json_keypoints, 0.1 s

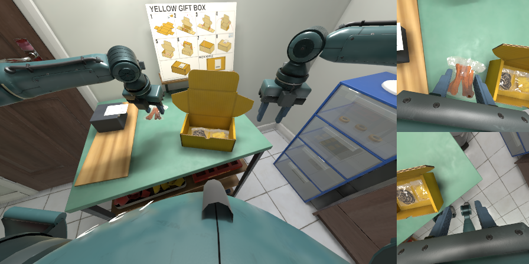R 462 -192 924, 0 0 -100, -3 -100 0, 50. L 495 213 900, 38 0 -93, -3 -100 -1, 45. Base. Head 6 47. Camera 108 8 1213, 68 7 -73, 10 -100 0
{"right": {"points": [462.5, -192.4, 1044.0, 463.5, -157.1, 924.1, 461.3, -226.8, 923.8]}, "left": {"points": [449.6, 213.3, 1011.5, 493.9, 180.7, 900.0, 495.7, 245.5, 900.7]}, "base": [0.0, 0.0, 0.000], "head": [0.100, 0.822]}

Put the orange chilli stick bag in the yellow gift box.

{"right": {"points": [462.7, -193.0, 1043.5, 463.7, -157.6, 923.6, 461.5, -227.3, 923.3]}, "left": {"points": [437.0, 150.5, 1009.3, 480.9, 117.7, 897.7, 482.8, 182.3, 898.2]}, "base": [0.2, 0.0, 0.000]}
